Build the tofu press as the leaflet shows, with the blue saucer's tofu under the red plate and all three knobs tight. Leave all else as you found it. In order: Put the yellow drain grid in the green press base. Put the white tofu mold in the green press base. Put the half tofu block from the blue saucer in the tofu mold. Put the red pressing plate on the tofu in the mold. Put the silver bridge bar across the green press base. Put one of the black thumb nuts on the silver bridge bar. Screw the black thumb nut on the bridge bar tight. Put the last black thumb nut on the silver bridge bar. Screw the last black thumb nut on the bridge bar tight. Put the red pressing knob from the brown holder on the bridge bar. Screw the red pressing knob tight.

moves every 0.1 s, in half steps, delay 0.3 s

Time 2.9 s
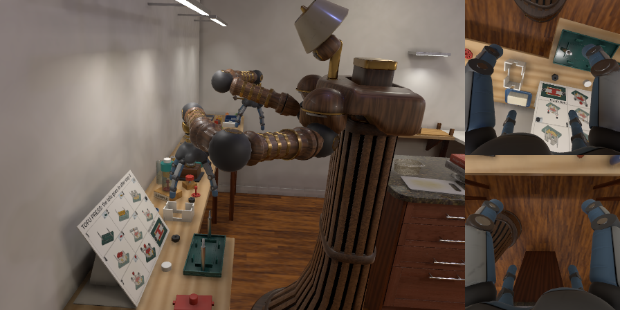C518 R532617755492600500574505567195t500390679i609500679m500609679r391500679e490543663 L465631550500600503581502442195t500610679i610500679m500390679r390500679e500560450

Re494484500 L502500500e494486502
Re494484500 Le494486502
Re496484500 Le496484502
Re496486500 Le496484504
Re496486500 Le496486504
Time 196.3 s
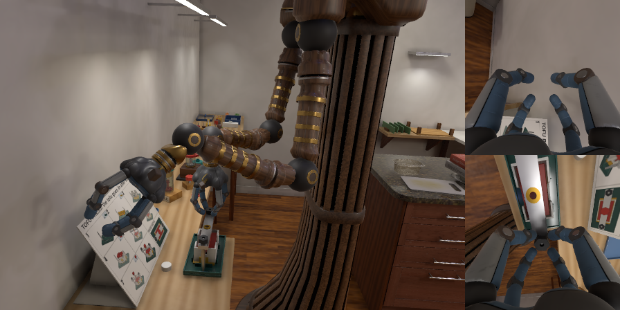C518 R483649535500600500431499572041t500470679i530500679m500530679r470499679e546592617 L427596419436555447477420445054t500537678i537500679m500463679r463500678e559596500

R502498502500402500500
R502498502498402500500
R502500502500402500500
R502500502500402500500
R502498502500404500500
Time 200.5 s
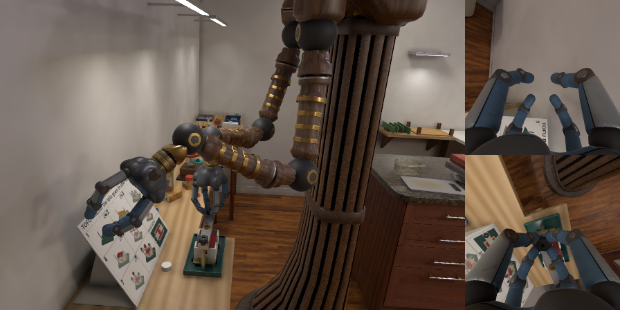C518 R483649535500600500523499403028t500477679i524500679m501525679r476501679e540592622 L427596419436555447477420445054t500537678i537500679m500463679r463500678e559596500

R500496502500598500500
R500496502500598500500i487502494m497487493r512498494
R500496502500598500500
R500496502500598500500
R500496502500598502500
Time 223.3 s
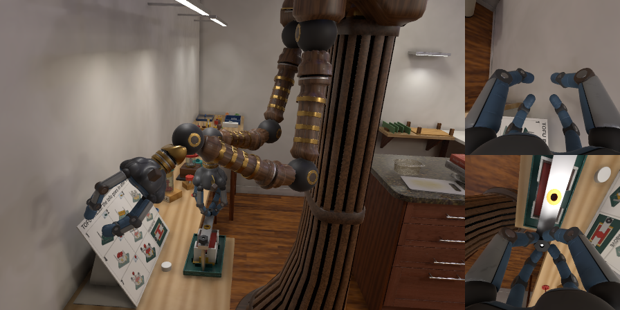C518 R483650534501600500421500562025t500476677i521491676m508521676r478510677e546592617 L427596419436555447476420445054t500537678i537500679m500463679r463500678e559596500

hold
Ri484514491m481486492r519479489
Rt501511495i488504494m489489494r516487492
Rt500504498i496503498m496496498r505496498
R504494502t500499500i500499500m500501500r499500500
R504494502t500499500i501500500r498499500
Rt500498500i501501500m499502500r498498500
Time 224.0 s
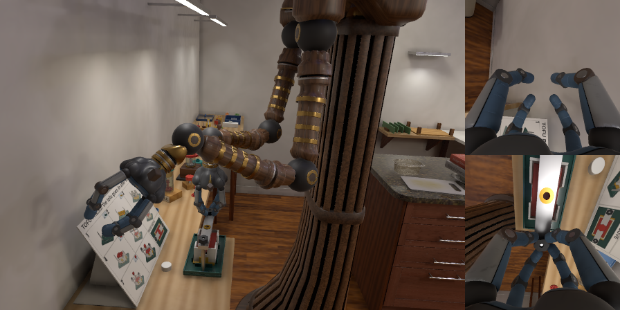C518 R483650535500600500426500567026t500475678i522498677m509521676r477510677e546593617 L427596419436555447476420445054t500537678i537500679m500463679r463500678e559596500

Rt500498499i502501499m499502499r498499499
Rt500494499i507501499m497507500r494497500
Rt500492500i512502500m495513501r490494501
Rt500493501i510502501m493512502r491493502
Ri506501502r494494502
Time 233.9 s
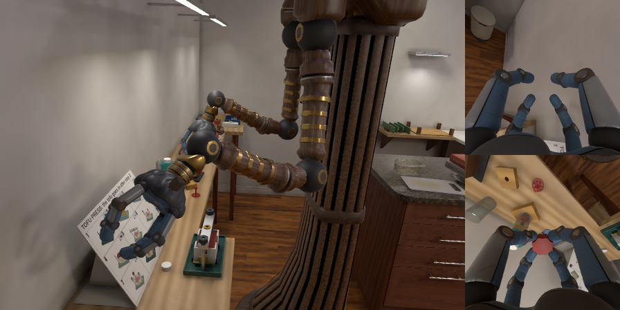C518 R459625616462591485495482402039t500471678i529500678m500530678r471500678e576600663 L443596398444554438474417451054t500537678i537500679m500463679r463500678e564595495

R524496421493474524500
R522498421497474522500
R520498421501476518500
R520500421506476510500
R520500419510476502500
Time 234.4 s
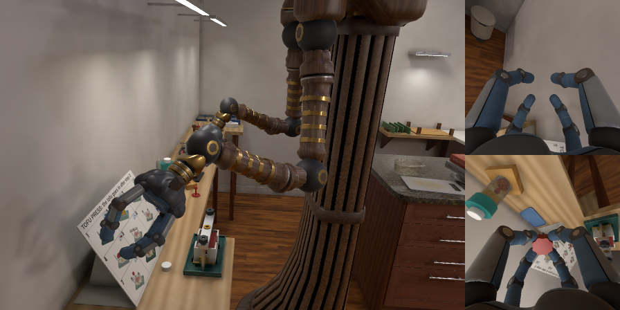C518 R464624593449581470524480405039t500471678i529500678m500530678r471500678e582599670 L443596398443554438474417451054t500537678i537500679m500463679r463500678e564595495

R518500417516476495500
R518502417521476489500
R518502417521474487500
R518502419519474485500
R518502421519474485500
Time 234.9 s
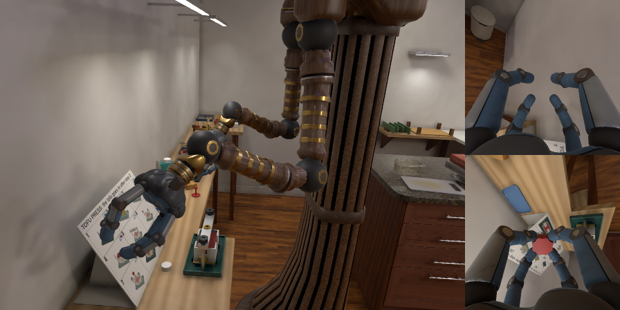C518 R469625570456584469545491411039t500471678i529500678m500530678r471500678e573601658 L443596398444554438474417451054t500537678i537500679m500463679r463500678e564595495

R520502419519472485500
R520502417517472485500
R518502417517474485500
R518502417519474485500e457472402
R518502417521472487500
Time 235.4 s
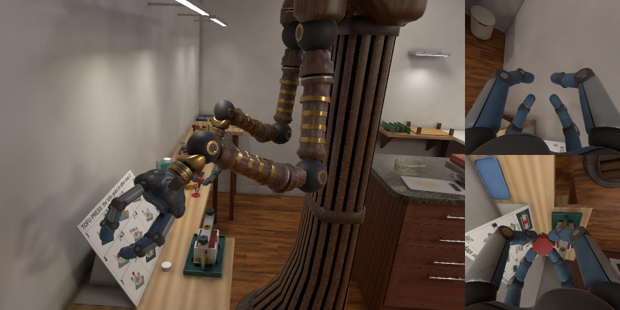C518 R474627547475594476566498425039t500471678i529500678m500530678r471500678e559599634 L443596398444554438474417451054t500537678i537500679m500463679r463500678e564595496

R520504415521472487500
R518506417519472489500
R518510425517474489500
R517514435515478489500
R512520451510484492500i491500496m501490496r509500496
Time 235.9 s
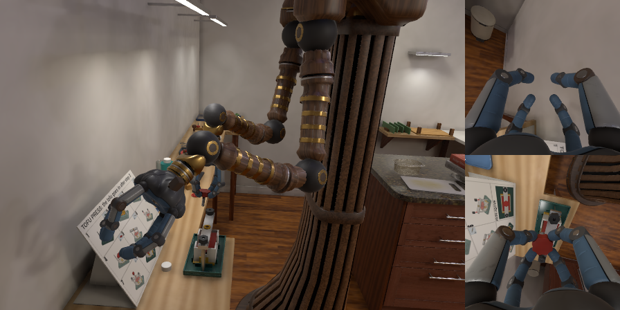C518 R479629524492599491583501445039t500471678i529500678m500530678r471500678e547589608 L443596398444554438474417451054t500537678i537500679m500463679r463500678e564595496

R510522468504488494500
R507520486
R504514496500498500500
R504508502
R502502504
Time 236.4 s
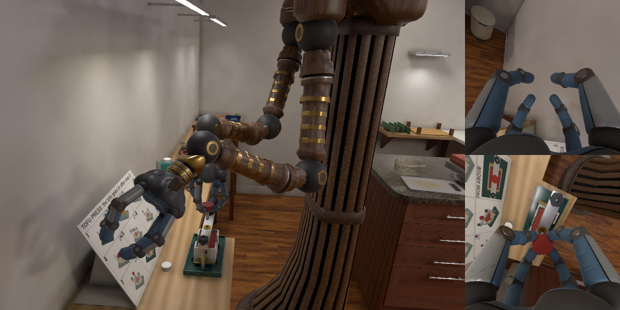C518 R482634511501600500590500457039t500471678i529500678m501530678r471500678e541581596 L443596398444554438474417451054t500537678i537500679m500463679r463500678e564595496

hold
hold
R502504500
R502510500
R502512500
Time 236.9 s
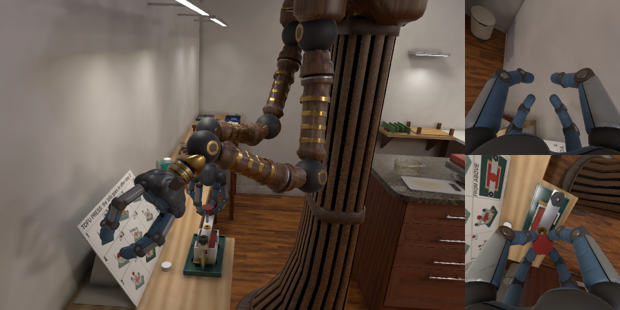C518 R482636512500600500591500458039t500471678i529500678m501530678r471500678e541582596 L443596398444554438474417451054t500537678i537500679m500463679r463500678e564595496

R504512502
R504510504
R502508502
R502506502
R502506502
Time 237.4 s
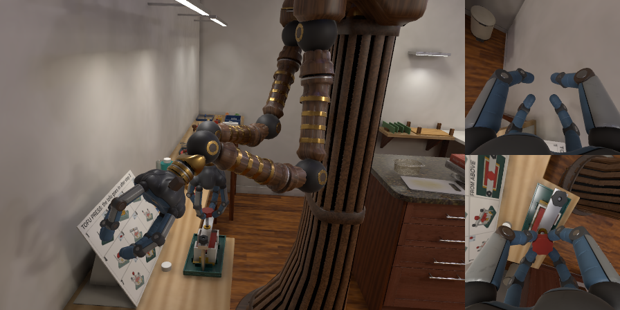C518 R482639511500600501591500458039t500471678i529500678m501530678r471500678e541582597 L443596398444554438474417451054t500537678i537500679m500463679r463500678e564595496

hold
hold
hold
R504506502t500508496m499490496r509499497
R504516502e504498494
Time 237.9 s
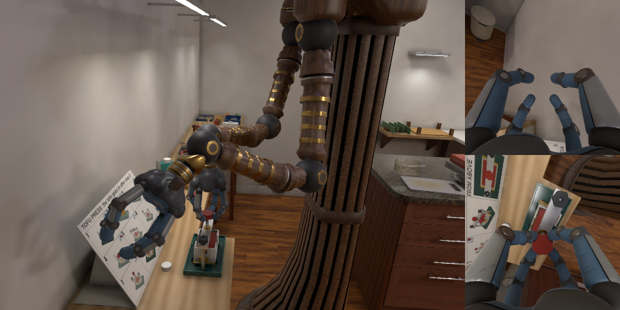C518 R482641511500600500591500458039t500471678i529500678m501530678r471500678e541582597 L443596398444554438474417451054t500537678i537500679m500463679r463500678e564595496

R504522502
R502520502
R502512502
R502504502498508500500
R502500502498544500500
R502500502500582500500
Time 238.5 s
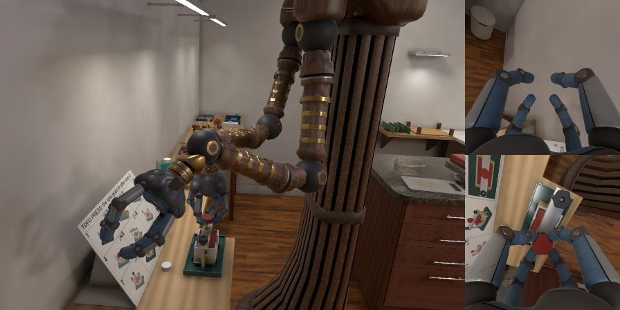C518 R482646511500600501591500457039t500472678i529500678m500530678r471500678e542582597 L443596398443554438474417451054t500537678i537500679m500463679r463500678e564595496

R502500502500598500500 L504498502
R502500502500602500500e517494481
R502500502500602500500
R502500502502602500500
R502500502502602500500
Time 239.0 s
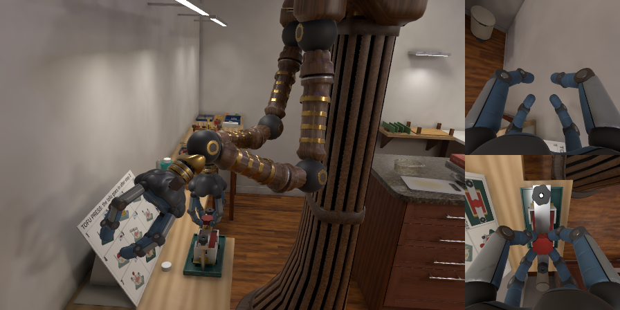C518 R482646511500600499550499413039t500472678i529500678m501530678r471500678e545582595 L443596398444554438474417451054t500537678i537500679m500463679r463500678e564595496

R502500502500600500500
R502500502500600500500e517492481
R502500502500602500500
R502500502500602500500
R502500502500602500500
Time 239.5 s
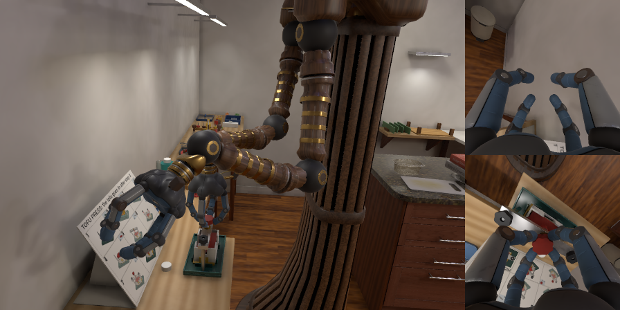C518 R482646511500600500449500414039t500471678i530499678m501530678r471500678e550581591 L443596398444554438474417451054t500537678i537500679m500463679r463500678e564595496

R502500502500602500500
R502498502500600500500e517486475
R502498502500600500500
R502498502502602500500
R502498502502602502500
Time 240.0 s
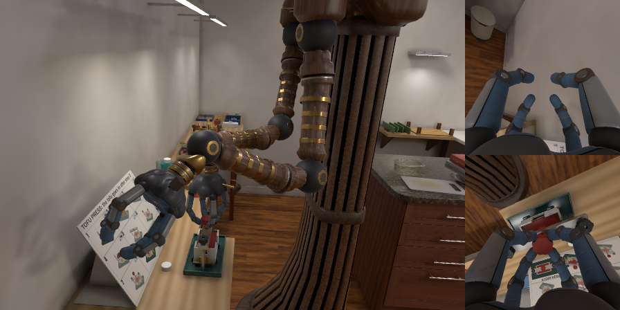C518 R482646511500600500401500484039t500471678i530499678m501529678r471500678e554579587 L443596398444554438474417451054t500537678i537500679m500463679r463500678e564595496

R502498502500600502500
R502498504500600500500e517482475
R502498504500602500500
R502498502500602502500t500508497i491502496m498491496r509499496
R502498504500600502500
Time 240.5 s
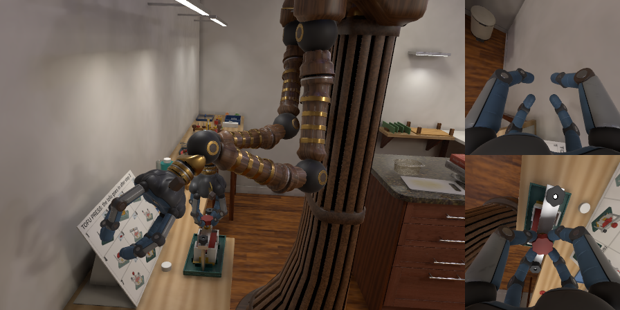C518 R482646511500600500431500572039t500471678i529499678m501529678r471500678e559576582 L443596398444554438474417451054t500537678i537500679m500463679r463500678e564595496

R502498504500600500500
R502498502500602500500
R502498502502602502500e516474469
R502498504502594502500
R502498504500558502500
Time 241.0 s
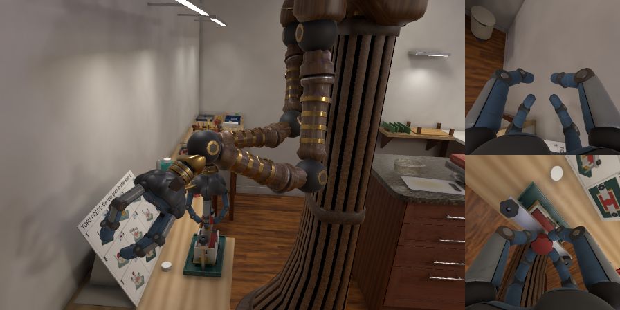C518 R482647511501600500529500596039t500471678i529500678m500529678r471499678e564572576 L443596398444554438474417451054t500537678i537500679m500463679r463500678e564595496

hold
R502498504502502500500
hold
hold
R502498502500500500500t500506497i494500498m500493497r508500497
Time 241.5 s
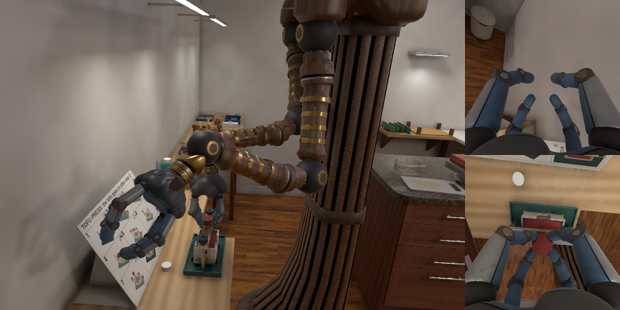C518 R482647511500600500569500573039t500471678i529500678m500529678r471499679e567569573 L443596398443554438474417451054t500537678i537500679m500463679r463500678e564595496

Rt500502499i498500499m500497499r503500499
Rt500499500i501500500m500501500r499500500
R502498502500492500500t500499500i501500500m500501500r499500500
R502498502500456500500t500498500i502500500m500502500r498500500
R502498502500416500500t500498500i502500500m500502500r498500500
R502498504500398500500t500495500i505500500m500504500r495500500
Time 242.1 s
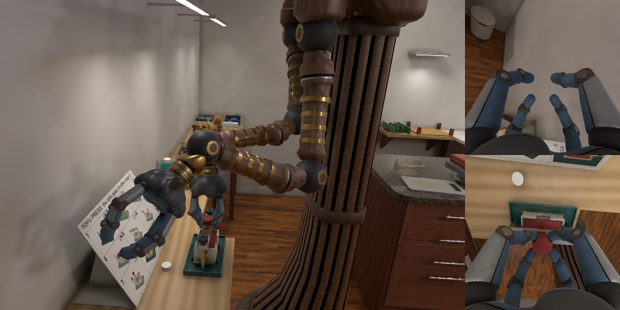C518 R482646511500600500567500574042t500470678i531500678m499531679r469500679e566569573 L443596398443554438474417451054t500537678i537500679m500463679r463500678e564595496

R502498502498396500500m500504500r495500500
R504498502498398500500t500497500r497500500
R504498502498398500500t500498500m501502500e481508515
R502500502500396500500r500501500
R502498500500396500500
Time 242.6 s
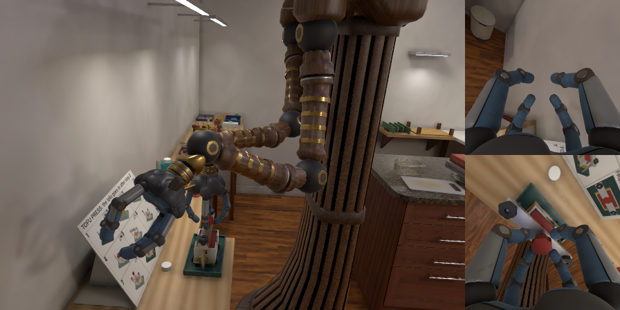C518 R482646511500600500474500597052t500464678i536500678m499536679r464499679e562574579 L443596398443554438474417451054t500537678i537500679m500463679r463500678e564595496

R502500504500398500500
R502498502498398498500
R502498504500396498500
R502498504500396500500e482506509
R502498502500396500500
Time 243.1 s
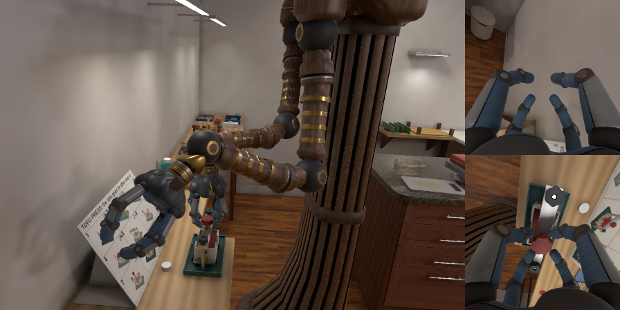C518 R482646511500600500409500541054t500463678i536500678m500537679r464500679e557578585 L443596398444554438474417451054t500537678i537500679m500463679r463500678e564595496

R504498500498396500500
R502498502498398500500
R502498504500398500500
R502498504500400500500
R502500502500400500500e484498503
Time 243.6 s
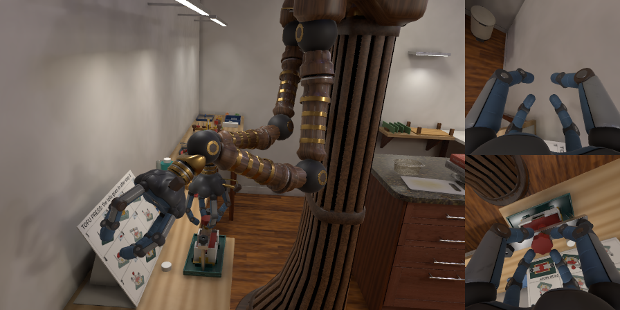C518 R482646511500600500422500438054t500463678i536500678m500537679r464500679e552580590 L443596398443554438474417451054t500537678i537500679m500463679r463500678e564595496

R502498500500402500500
R504496500500402500500
R502498504500402500500
R502500504500402500500
R502500502500402500500
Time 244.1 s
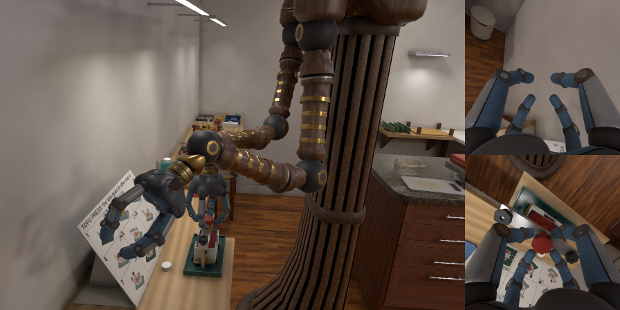C518 R482646511500600500495500400054t500463678i536500678m500537679r464500679e547581593 L443596398443554438474417451054t500537678i537500679m500463679r463500678e564595496

R502498502500402500500e484496503
R502498502500402500500
R504498502500402500500
R502498502500424500500
R502498502498464500500
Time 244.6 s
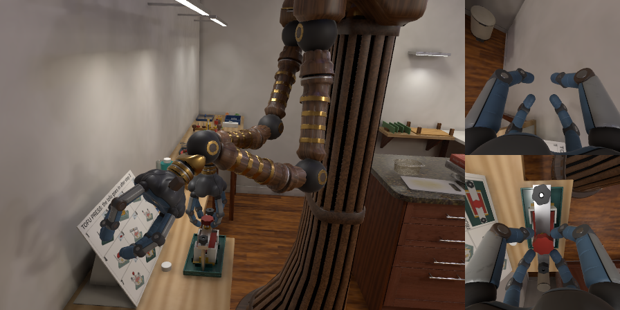C518 R482646511500600500578500437054t500463678i536500678m500537679r464500679e543582596 L443596398443554438474417451054t500537678i537500679m500463679r463500678e564595496

hold
R502498502500500500500
hold
hold
Rt500505500i496500500m500495500r506500500
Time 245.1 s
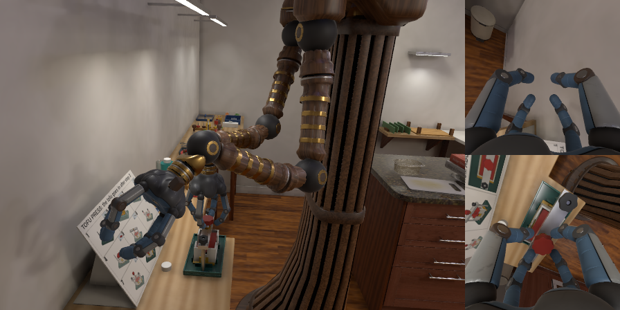C518 R482646511500600500595500468054t500463678i536500678m500537679r464500679e541582598 L443596398444554438474417451054t500537678i537500679m500463679r463500678e564595496

Rt500510500i490500500m500489500r512500500
Rt500511500i489500500m500489500
Rt500502499i496500499m500495498r505500498
Rt500502497i493500495m500492495r507500495
Rt500505496i489500494m500489494r511500493
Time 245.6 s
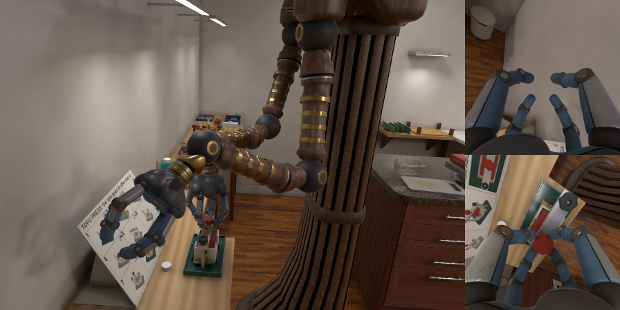C518 R482646511500600500595500468040t500471679i530500679m500531680r471500680e541582597 L443596398444554438474417451054t500537678i537500679m500463679r463500678e564595496

R502496502500522500500i490500495m500490495
R502496502500562500500r510500496
R502496502500590500500e517496483
R502496502500598502500r509500496
R504496502500600502500i490501496
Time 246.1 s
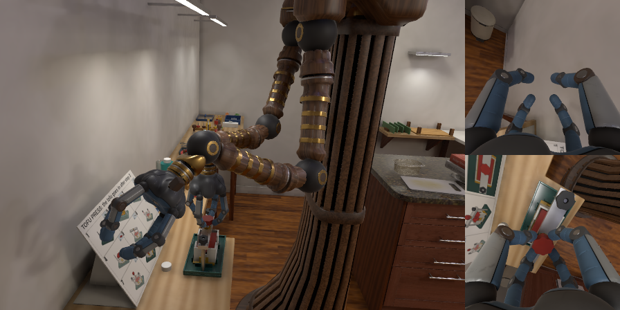C518 R482647511500600500586500448039t500471677i530500678m500530678r472500678e542582597 L443596398444554438474417451054t500537678i537500679m500463679r463500678e564595496

R502496502500600500500
R502496502500598500500
R502496502500598500500e515490481
R502494502500598500500
R502494502500598502500
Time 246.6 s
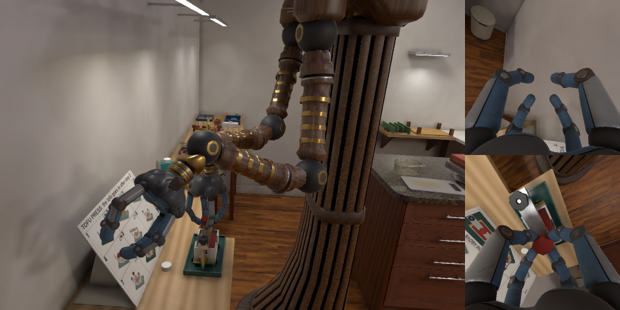C518 R482647511500600500499500400039t500471677i530499678m501529678r472500678e546582594 L443596398444554438474417451054t500537678i537500679m500463679r463500678e564595496

R502496500500600502500
R502494500500600500500
R502494500500598500500e517488477
R502494500500600502500
R502494500500602502500
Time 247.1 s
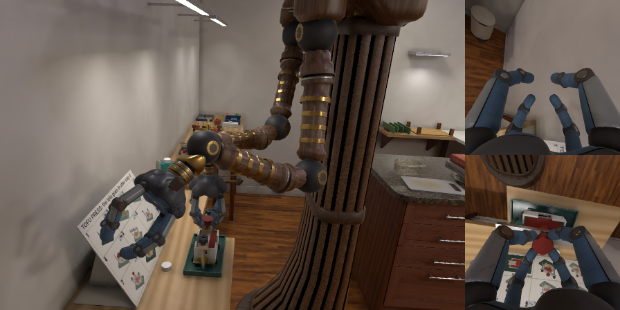C518 R482647511500600500424500435039t500471678i530499678m500529678r472500678e551580590 L443596398443554438474417451054t500537678i537500679m500463679r463500678e564595496

R502494502500604500500
R502494502500604500500i490503496m499492497
R500494500500604502500e519482473
R500494502500604502500
R502494502500604502500
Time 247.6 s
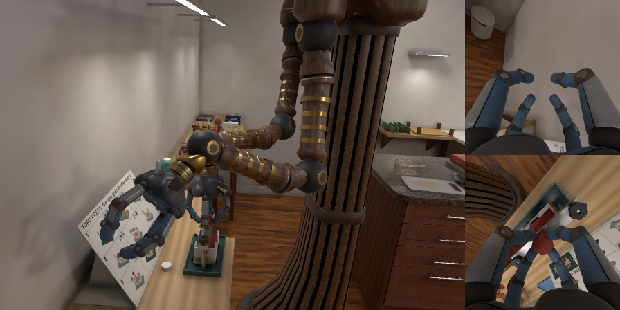C518 R482647511501600500403501526039t500471678i529499678m500529678r471499678e555578586 L443596398444554438474417451054t500537678i537500679m500463679r463500678e564595496

R500494502500604502500m501492496
R500494502500602500500
R502494502500602500500
R502494502500604502500i491501496m502491496r511501495e518476469
R502494502502604502500
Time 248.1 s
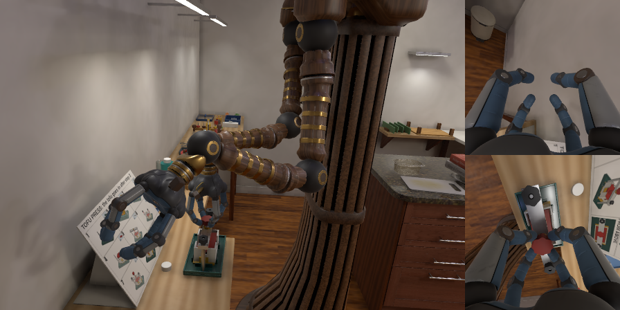C518 R482647511501600500468500595039t500471678i529500678m499529678r471499679e561575580 L443596398444554438474417451054t500537678i537500679m500463679r463500678e564595496

R502494502502604500500
R500494502500598500500
R502494504500564502500
R502494504500524502500r511499495
hold
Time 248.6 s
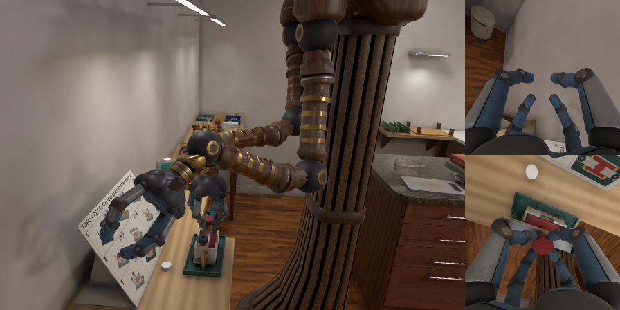C518 R482647511501600500561500580039t500471677i529500678m500530678r471500679e565569574 L443596398444554438474417451054t500537678i537500679m500463679r463500678e564595496

hold
Rt500503499i495501498m500495498r506500498
R502496502t500501500i499500500m500499500r501500500
Rt500499500i501500500m500501500r499500500
R502498504500492500500t500498500i501500500m500501500r499500500
R502498504500456500500t500498499i502500499m500502499r498500499
R502498502500418500500t500497499i503500499m500503499r498500499
R502500502500400500500t500497500i504500500m501504500r496500500
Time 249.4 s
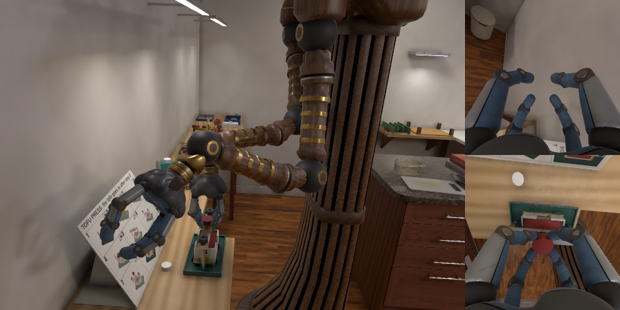C518 R482647511500600500568500573042t500470678i531500679m500531679r469500679e566569573 L443596398443554438474417451054t500537678i537500679m500463679r463500678e564595496

R502500502500396500500
R504500504500396500500t500498501i503500501r497500500e481512515
R504498504500396500500t500498501m500501500
R502498502498396500500t500498501m500501500
R502498502500396498500t500498501i501500500r499500500
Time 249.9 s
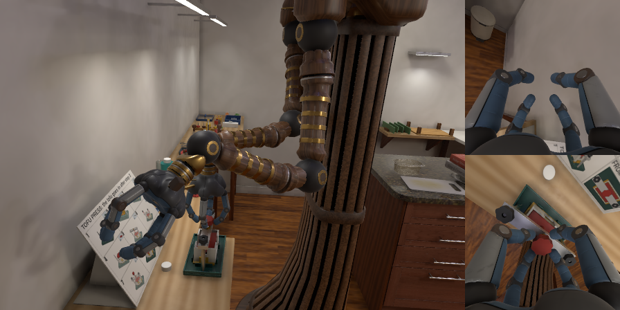C518 R482647511500600501494499600049t500466677i534500678m500535678r465500679e562574579 L443596398443554438474417451054t500537678i537500679m500463679r463500678e564595496

R502498504500398498500i501500500
R502498502498398500500
R502500502498396500500e481506511
R504498502500396500500
R504498502500398500500
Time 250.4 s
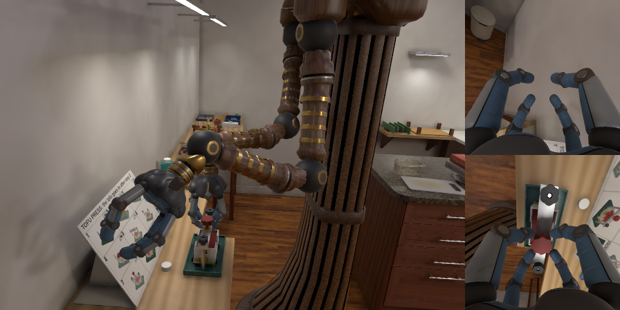C518 R482647511500600500413500550053t500464679i536500679m500536679r464500679e556578585 L443596398443554438474417451054t500537678i537500679m500463679r463500678e564595496

R502498502500398500500
R500498502500398500500
R502498502500400500500
R502498504500402498500e484500505
R502498502500402498500
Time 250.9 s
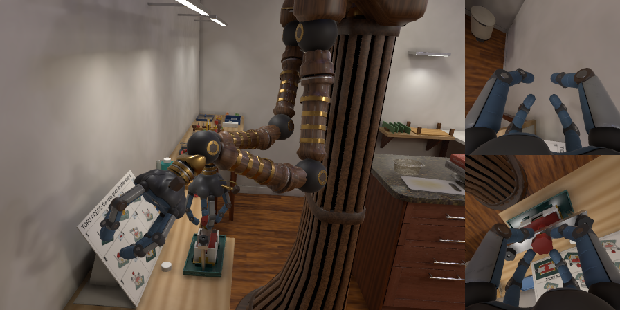C518 R482647511499600500411499455053t500464679i536500679m500536679r463500679e551580590 L443596398443554438474417451054t500537678i537500679m500463679r463500678e564595496

R502498502500402500500
R504498502500402500500
R504498502500402500500
R502498502500402500500e486498505
R502498502498402500500
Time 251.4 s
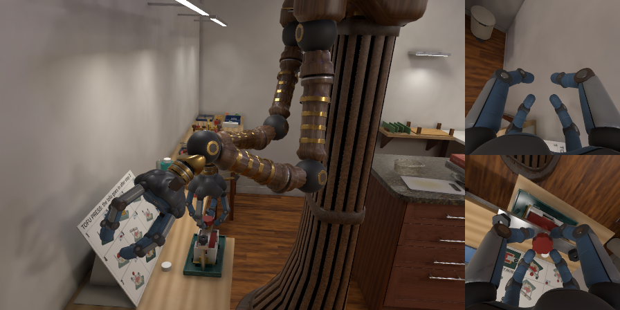C518 R482647511500600500484500401053t500464679i536500679m500536679r463500679e547581593 L443596398443554438474417451054t500537678i537500679m500463679r463500678e564595496

R502498502498402500500
R502500504500402500500
R502498502500402500500
R502498502500420500500
R502498502500460500500
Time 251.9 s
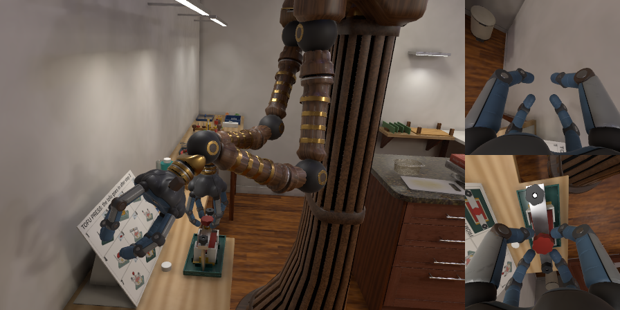C518 R482647511500600500570500429053t500464679i536500679m500536679r463500679e543582596 L443596398443554438474417451054t500537678i537500679m500463679r463500678e564595496

hold
hold
Rt500502500i498500500m500498500r502500500
Rt500508500i493500500m500493500r507500500
Rt500509500i491500500m500492500r509500500
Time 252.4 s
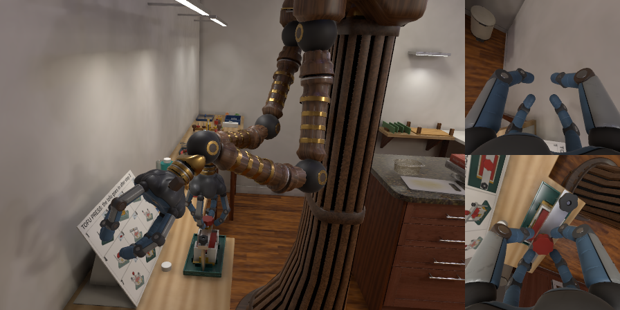C518 R482647511500600500595500468053t500464679i536500679m500536679r463500679e541582597 L443596398444554438474417451054t500537678i537500679m500463679r463500678e564595496

Rt500503498i495500498m500495498r505500498
Rt500505497i491500496m500491496r509500496
Rt500507496i489500495m500488495r510500495
R502496502500504500500m500489496
R502496502500538500500t500506498e509494488
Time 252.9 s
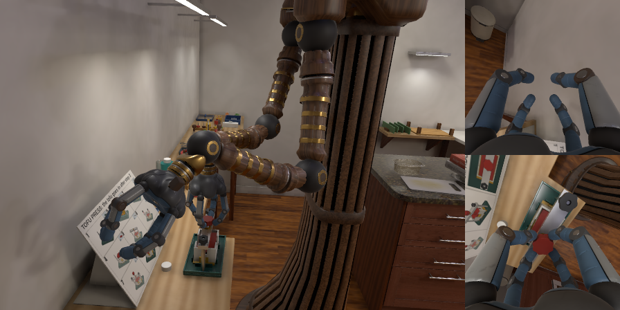C518 R482647511500600500595500467040t500471678i530500678m500531678r470500678e541582598 L443596398444554438474417451054t500537678i537500679m500463679r463500678e564595496

R502496502500576500500
R504496502500594502500m500489495
R502496502500598502500
R502496502500600500500
R502496502500600500500e517492479
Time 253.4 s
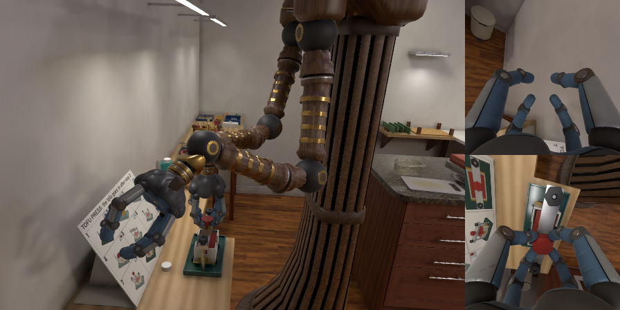C518 R482647511500600500569500428039t500471678i530500678m500530678r471500678e543582596 L443596398444554438474417451054t500537678i537500679m500463679r463500678e564595496

R502496502500598500500
R502496500500598502500
R502496500500598502500
R502496502500598500500
R502496502500598500500
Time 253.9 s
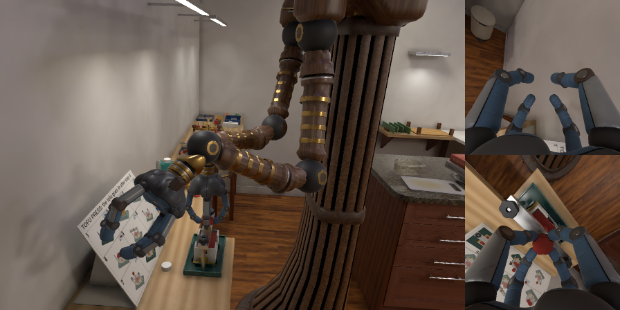C518 R482647511500600500482500402039t500471678i530499678m501530678r471500678e548581593 L443596398444554438474417451054t500537678i537500679m500463679r463500678e564595496

R502496500500600502500e517488479
R502496500500600502500
R502496502500602502500
R500496502500602502500
R500496502500602500500e517486475
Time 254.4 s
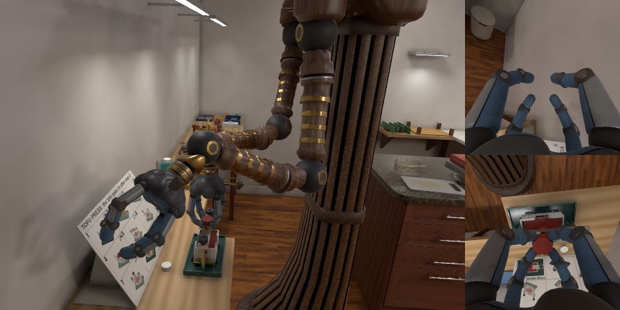C518 R482647511500600500410500457039t500471678i529499678m500529678r471499678e552580589 L443596398443554438474417451054t500537678i537500679m500463679r463500678e564595496

R500494502500604500500
R502494502500604502500i490502495m500491496
R502494502500604502500
R500494502500604502500
R500494502500604502500e515478471
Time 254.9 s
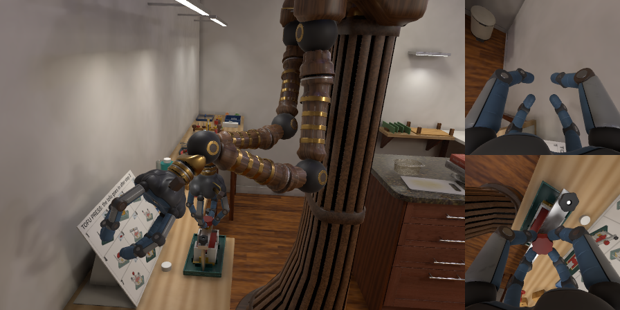C518 R482647511501600500414500551039t500471678i529499678m500529678r471499678e557577584 L443596398444554438474417451054t500537678i537500679m500463679r463500678e564595496

R502494502500604500500
R502494502500604500500
R502494502502604502500
R502494502502602502500
R502494502500602500500
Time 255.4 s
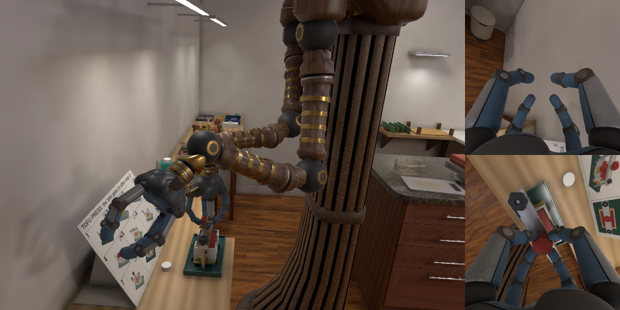C518 R482647511501600499496501600039t500471678i529500678m500530678r470499678e562573578 L443596398444554438474417451054t500537678i537500679m500463679r463500678e564595496

R502494502500588500500
R502494502502548500500
Ri491500496
R502494504500500502500
hold
